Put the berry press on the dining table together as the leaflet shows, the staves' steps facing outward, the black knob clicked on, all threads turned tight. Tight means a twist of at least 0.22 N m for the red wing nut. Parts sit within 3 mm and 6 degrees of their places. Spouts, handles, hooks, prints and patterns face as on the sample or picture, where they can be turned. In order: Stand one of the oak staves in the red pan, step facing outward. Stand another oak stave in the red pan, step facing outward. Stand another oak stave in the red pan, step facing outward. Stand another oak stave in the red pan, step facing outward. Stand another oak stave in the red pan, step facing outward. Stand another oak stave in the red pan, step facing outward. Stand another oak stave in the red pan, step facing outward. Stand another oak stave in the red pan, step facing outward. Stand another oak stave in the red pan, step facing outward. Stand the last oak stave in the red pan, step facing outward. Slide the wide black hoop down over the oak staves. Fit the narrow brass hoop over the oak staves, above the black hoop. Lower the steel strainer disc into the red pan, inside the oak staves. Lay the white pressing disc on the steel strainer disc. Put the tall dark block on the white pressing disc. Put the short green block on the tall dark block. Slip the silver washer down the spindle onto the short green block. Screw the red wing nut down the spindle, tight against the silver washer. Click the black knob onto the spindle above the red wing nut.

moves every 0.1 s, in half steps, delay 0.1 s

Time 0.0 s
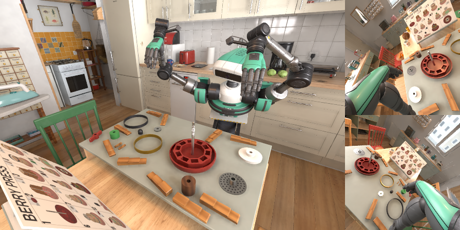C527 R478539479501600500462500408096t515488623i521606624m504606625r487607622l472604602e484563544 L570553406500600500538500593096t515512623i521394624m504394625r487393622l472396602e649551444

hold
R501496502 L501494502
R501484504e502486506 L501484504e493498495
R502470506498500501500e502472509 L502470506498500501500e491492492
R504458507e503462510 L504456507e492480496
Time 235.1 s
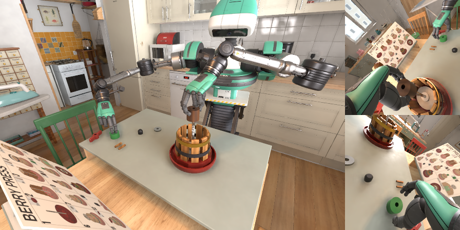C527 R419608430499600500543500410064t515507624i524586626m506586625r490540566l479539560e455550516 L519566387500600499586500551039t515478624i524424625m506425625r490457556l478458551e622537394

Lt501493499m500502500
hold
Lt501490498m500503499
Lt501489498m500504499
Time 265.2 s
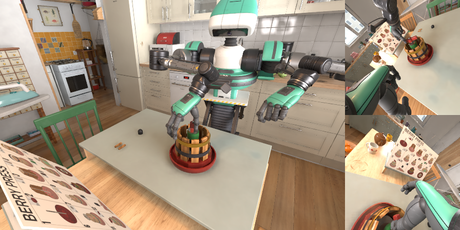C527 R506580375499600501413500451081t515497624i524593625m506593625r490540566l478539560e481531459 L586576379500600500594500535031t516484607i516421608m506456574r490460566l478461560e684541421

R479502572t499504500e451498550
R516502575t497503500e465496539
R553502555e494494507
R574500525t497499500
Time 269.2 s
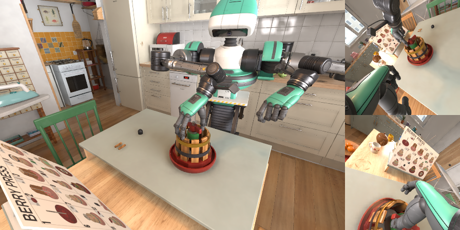C527 R514582376499600501413499451079t516500625i524593625m506593625r490540566l478539560e484532456 L586576379500600500594500535031t516484607i516421608m506456574r490460566l478461560e684541421

R489502490
R491504495t501505500
R492504497t502507501
Rt502508501
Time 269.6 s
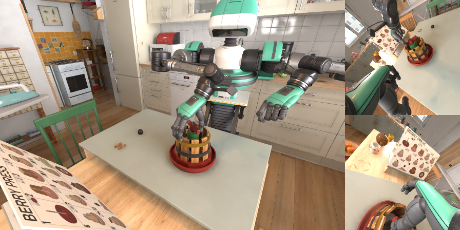C527 R512582374499600501413500450082t514496624i524593625m506593625r490540566l478539560e485532456 L586576379500600500594500535031t516484607i516421608m506456574r490460566l478461560e684541421

Rt501509501
Rt501510501
Rt501510501
Rt501510501
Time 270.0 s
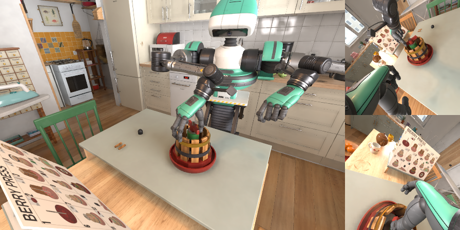C527 R512582374499600501413500450082t515497624i524593625m506593625r490540566l478539560e484532456 L586576379500600500594500535031t516484607i516421608m506456574r490460566l478461560e684541421

R495502498t501511501
R491504495
R486506493t501511501
Rt502512501
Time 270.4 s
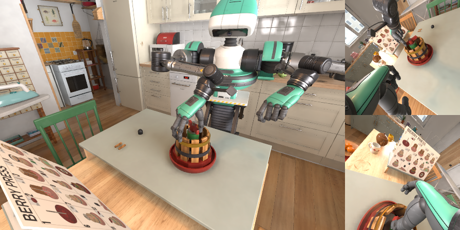C527 R512582374499600501413500450081t515498624i524593625m506593625r490540566l478539560e484532456 L586576379500600500594500535031t516484607i516421608m506456574r490460566l478461560e684541421

Rt501512502
Rt501513502
R492504497t501514502
hold
R488506497t501515501
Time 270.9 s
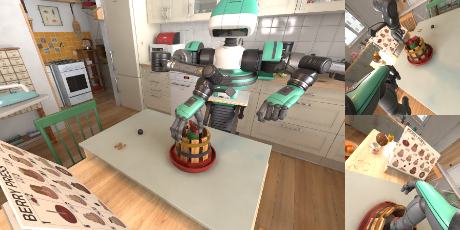C527 R511583373500600500413500450081t515497624i524593625m506593625r490540566l478539560e484533456 L586576379500600500594500535031t516484607i516421608m506456574r490460566l478461560e684541421

R483508497t501516501
R483508497
Rt500517501
R488506497t499518501
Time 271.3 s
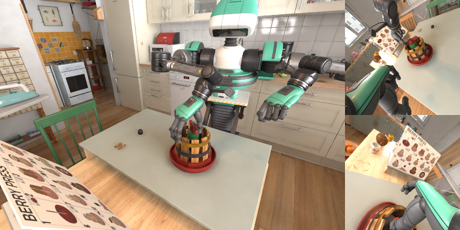C527 R510583373500600500413500450082t516496624i524593625m506593625r490540566l478539560e484533456 L587576379500600500594500535031t516484607i516421608m506456574r490460566l478461560e684541421

Rt499519501
Rt499520501
R493500499
R496492502t498521501
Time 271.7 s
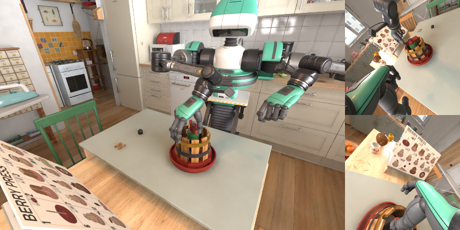C527 R510583373500600501413500450081t516497624i524593625m506593625r490540566l478539560e484533456 L587576379500600500594500535031t516484607i516421608m506456574r490460566l478461560e684541421

R499476503e501480502
R496462506498502501500t498519500
R484458518498506501500
R468470535500510500500t497515500
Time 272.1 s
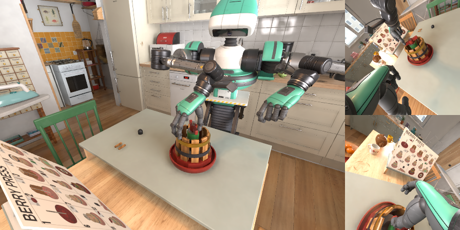C527 R511578374499600500413499451069t516509625i524593625m506593625r490540566l478539560e484530456 L586576379500600500594500535031t516484607i516421608m506456574r490460566l478461560e684541421

R451496555500514500500t499493500
R435518569500518500500t500485500
R425536580500522500500t501485499e437512563
R421542584502522499500t501491499
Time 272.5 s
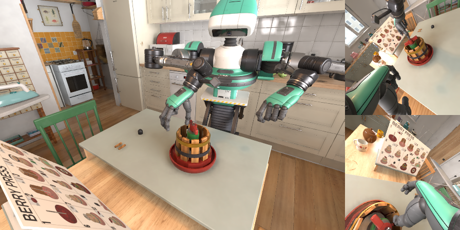C527 R500579386499600499408499461072t514507625i524593625m506593625r490540566l478539560e476530464 L586576379500600500594500534031t516484607i516421608m506456574r490460566l478461560e684541421

R420546587502524499500
R419548585502524499500
R419548585503524501500
R419546585501524502500e460514583
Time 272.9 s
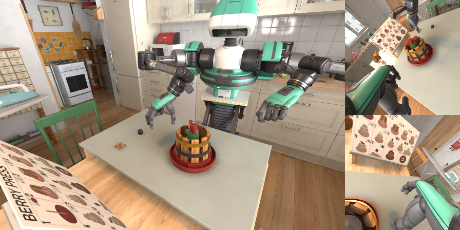C527 R483588403499600500403499477077t515501624i524593625m506593625r490540566l478539560e464534479 L586576379500600500594500535031t516484607i516421608m506456574r490460566l478461560e684541421

R420546587500524500500e467512584
R419546585500524500500e472514586
R421548584502524499500e479518585
R422548582503522501500e485514580
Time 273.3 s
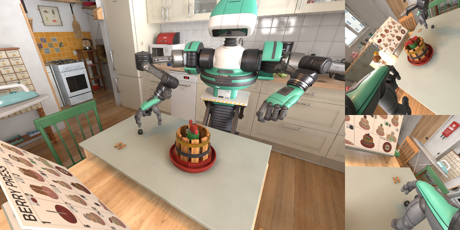C527 R467598421499600500400499494078t515501624i524593625m506593625r490540566l478539560e456537496 L586576379500600500594500535031t516484607i516421608m506456574r490460566l478461560e684541421

R433544569500518500500
R449540555500516500500
R468530535
R482520518501506502500
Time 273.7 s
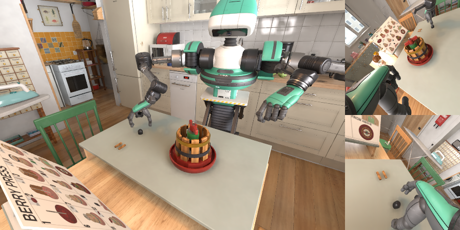C527 R454607435499600500400499507078t515501624i524593625m506593625r490540566l478539560e454540511 L586576379500600500594500535031t516484607i516421608m506456574r490460566l478461560e684541421

R494510505
R499504503
hold
hold
R500500500
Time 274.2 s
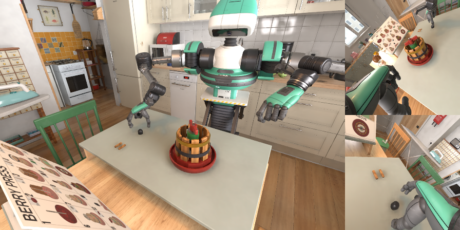C527 R453609436499600500400499508078t515501624i524593625m506593625r490540566l478539560e454541513 L586576379500600500594500535031t516484607i516421608m506456574r490460566l478461560e684541421

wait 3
R500500500t500507500i499494500m500494500
R500502500t500513500i499488500m500489500
R500504500t500513500i500487500m500488500
R498506501t500512500i500488500m500488500
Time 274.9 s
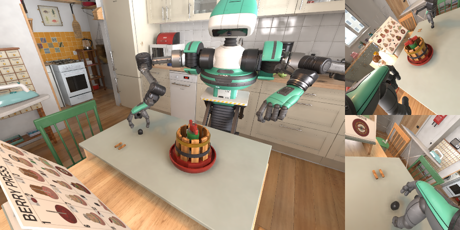C527 R453609436499600500400499508061t515509624i523585625m506586625r490540566l478539560e454541513 L586576379500600500594500535031t516484607i516421608m506456574r490460566l478461560e684541421

R498506501t500505500i500497500m500497500
R500506500t502523496i499489499m500489498r500500498l501501498
R500504500t500501500i500497500m500497500r500500501l501500500
R500504500t501509499i500494500m500493499r500500499
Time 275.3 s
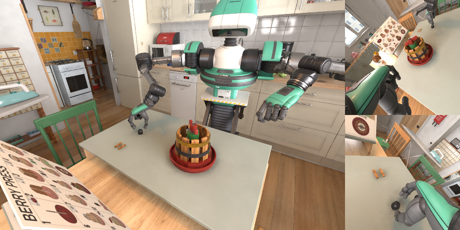C527 R452611436499600500400499508034t516526623i523574625m506575624r490540565l479539559e454541513 L586576379500600500594500535031t516484607i516421608m506456574r490460566l478461560e684541421

R498506501t499491502i501503501m500502501r500500501l500500501
R500506500
R500506500
R500506500499500498500
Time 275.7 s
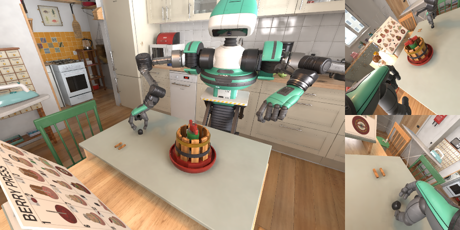C527 R452612436499600500400499508040t515520625i524575626m506575625r490540566l479539559e454542513 L586576379500600500594500535031t516484607i516421608m506456574r490460566l478461560e684541421

R500510500
R500512500
R501516502
R501516502
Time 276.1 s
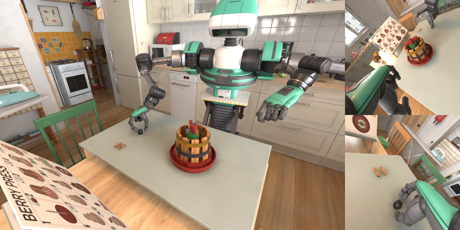C527 R452614436500600500400500508042t515519625i524575626m506575625r490540566l479539559e454542512 L586576379500600500594500535031t516484607i516421608m506456574r490460566l478461560e684541421

R500514500
R500512500
hold
hold
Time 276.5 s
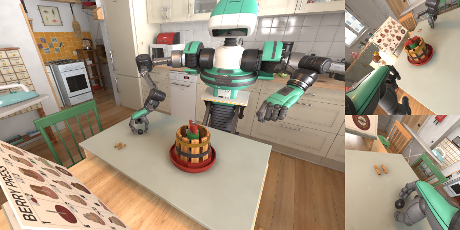C527 R452617436499600500400499508042t515519625i524575626m506575625r490540566l479539559e454543512 L586576379500600500594500535031t516484607i516421608m506456574r490460566l478461560e684541421

hold
Rt500507500i500493500m500494500
Rt500512500i500487500m500489500
Rt500509500i500491500m500491500
Rt501515496i499492498m500493498r500500499l500500499
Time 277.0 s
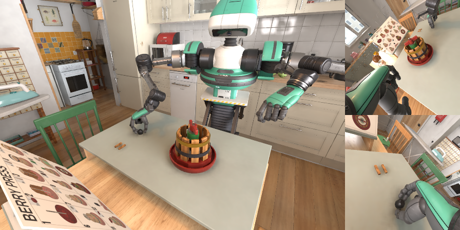C527 R452617436499600500400499508026t515527625i524567626m506568625r490540566l479539559e454543512 L586576379500600500594500535031t516484607i516421608m506456574r490460566l478461560e684541421

Rt500500499i500497500m500498500r500500501l500500501
Rt500506499i499494499m500496499r499500500l501500500
Rt502519494i498487496m500490496r500500498l500500498
Rt504535486i497482493m499484493r500500497l501500497
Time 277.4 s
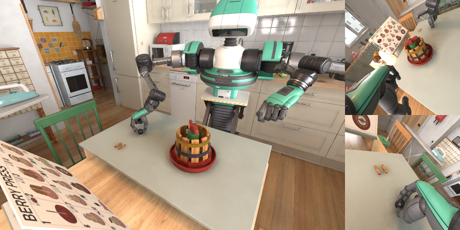C527 R452617436499600500400499508020t515529624i524563626m506564625r490540566l479539560e454543512 L586576379500600500594500535031t516484607i516421608m506456574r490460566l478461560e684541421

Rt505535484i497482493m499484493r500500497
Rt504531487i497484494m499486494r500500497l501501497
Rt503527489i497485495m500488495r500500497
Rt503523492i498487496m500489496r500500497l500500498
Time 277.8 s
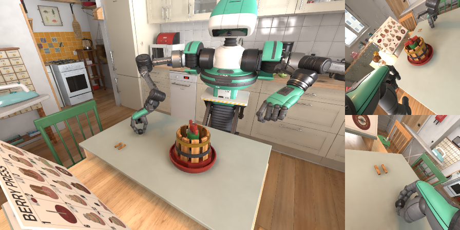C527 R452617436499600500400499508017t515531624i524563625m505563625r490540562l479540556e454543512 L586576379500600500594500535031t516484607i516421608m506456574r490460566l478461560e684541421

Rt502519494i499489497m501491497r500500497l500500498
Rt502514496i499491497m501493498l500500498
Rt501511497i498492498m500495498r500501497l500501498
Rt501508498i498494498m500496499l500501498
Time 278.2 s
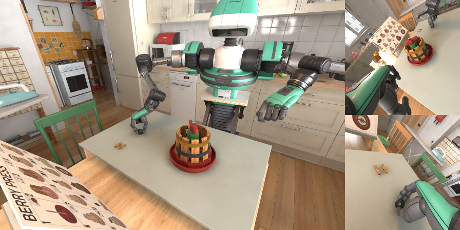C527 R452617436499600500400499508018t515530624i525563626m506564625r490540559l479540553e454543512 L586576379500600500594500535031t516484607i516421608m506456574r490460566l478461560e684541421

Rt501507499i499495499m500497499
Rt501507498r500501499l500501499
Rr500502499
R500496500t501507498i499496499
